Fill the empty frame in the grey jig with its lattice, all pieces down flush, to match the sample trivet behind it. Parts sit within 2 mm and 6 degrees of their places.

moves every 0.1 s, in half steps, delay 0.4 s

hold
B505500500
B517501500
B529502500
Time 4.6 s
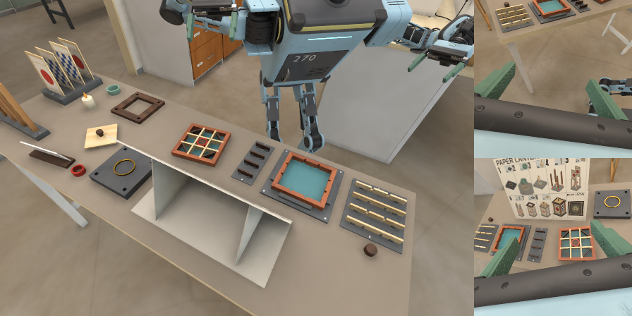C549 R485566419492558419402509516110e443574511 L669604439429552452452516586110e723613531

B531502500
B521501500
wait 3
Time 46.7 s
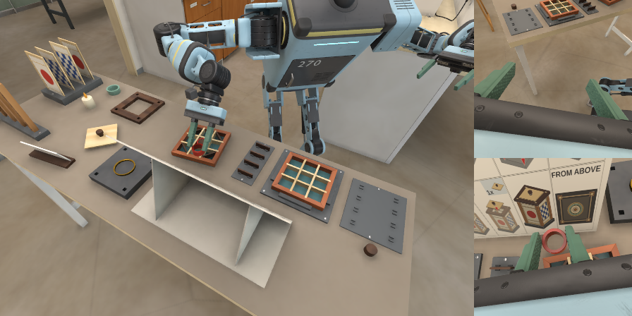C549 R477624370478570433405500532038e443587469 L672604428429552452452516586110e726613519

R609500483498468499500
R611500490498468499500e528478434 Le500502500
R612500493500468500500e533472433
R609498498500468500500
R611500506501466498500
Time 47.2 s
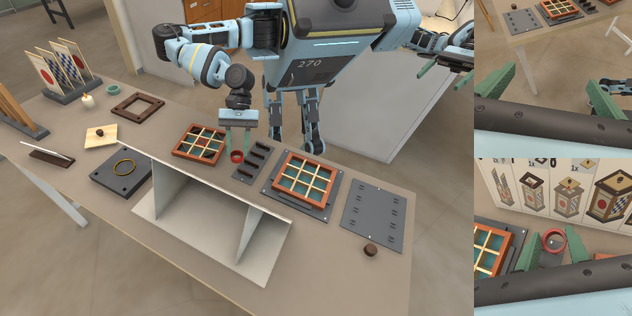C549 R507625363499571429400500501038e447582451 L672604428429552452452516586110e726613519

R609500498501464498500
R604500479500464500500e551480437
R589514470500470500500
R560534476500480500500
R531546487499488497500
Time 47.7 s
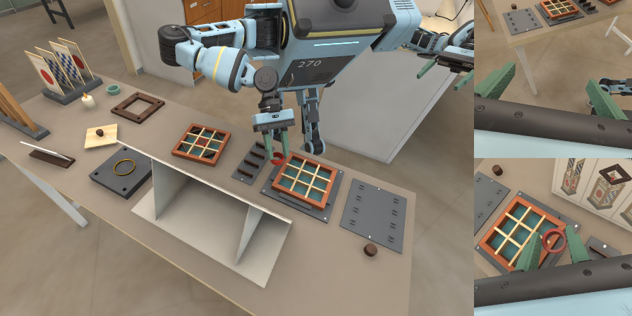C549 R538625363521571432404501471038e456577433 L672604428429552452452516586110e726613519

R510548496
R501534498
R500514500
hold
hold
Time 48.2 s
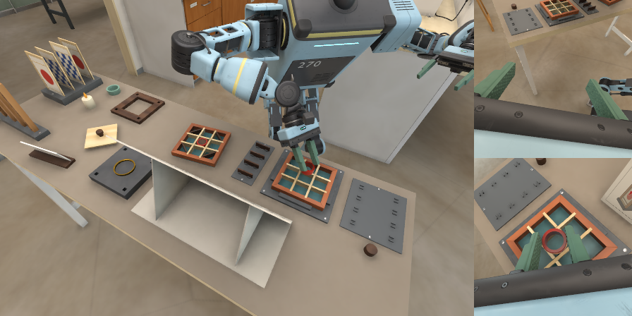C549 R558630358536571439414501449038e468577419 L672604428429552452452516586110e726613519

hold
R501504498
R501510498
R501510498
R500508500
R500508500
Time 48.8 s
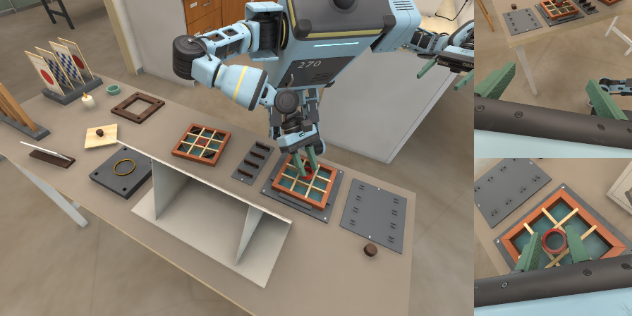C549 R558635358537570439414501449038e468579419 L672604428429552452452516586110e726613519

R500510500502498501500
R500510500
R500512500500500500500
R500512500
R500510500
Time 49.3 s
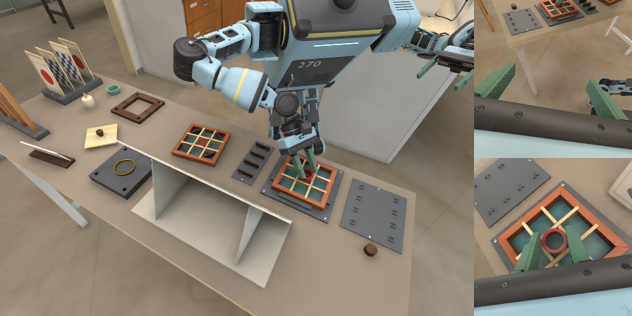C549 R558638357537570439414501449038e468580418 L672604428429552452452516586110e726613519

R500508500e506496496
Re500494500
hold
hold
R500500500
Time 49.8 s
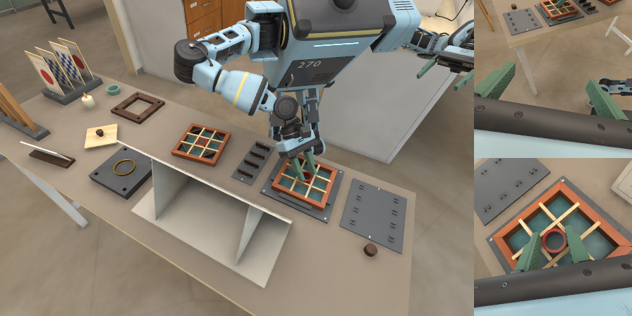C549 R558641357538570440415501448038e468582418 L672604428429552452452516586110e726613519

hold
R500498500500500500516
R500500500
hold
hold
